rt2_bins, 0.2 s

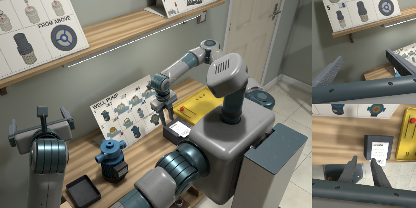R 468 -126 984, 0 -19 -98, -10 -98 19, 40. L 411 480 1396, 92 -26 -28, -28 -96 -3, 128. Base. Camera -305 662 1939, 58 -54 -61, -68 -73 -1

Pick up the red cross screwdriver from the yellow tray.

0 125 91 119 124 138 170 174 128 128 128 128 128 128 0 128 128 128
